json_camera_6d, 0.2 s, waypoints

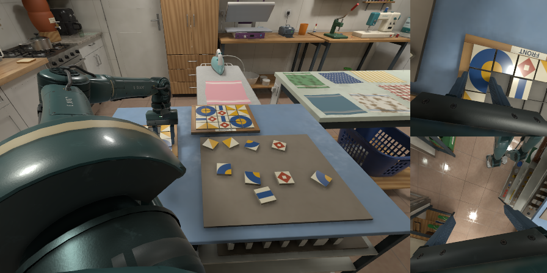R 437 276 -87, 0 79 61, -58 -50 65, 110. L -155 19 730, 2 93 38, -99 7 -11, 47. Base. Head 55 38. Camera 1405, 0 -79 -61
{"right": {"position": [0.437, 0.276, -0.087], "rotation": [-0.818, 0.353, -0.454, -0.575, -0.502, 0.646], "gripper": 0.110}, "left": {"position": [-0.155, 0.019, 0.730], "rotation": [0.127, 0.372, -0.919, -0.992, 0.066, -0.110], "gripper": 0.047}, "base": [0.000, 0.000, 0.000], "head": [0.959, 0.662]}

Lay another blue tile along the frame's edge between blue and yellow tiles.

{"right": {"position": [0.437, 0.276, -0.087], "rotation": [-0.818, 0.353, -0.454, -0.575, -0.502, 0.645], "gripper": 0.110}, "left": {"position": [-0.155, 0.020, 0.731], "rotation": [0.127, 0.372, -0.919, -0.992, 0.067, -0.110], "gripper": 0.037}, "base": [0.000, 0.000, 0.000], "head": [0.958, 0.662]}
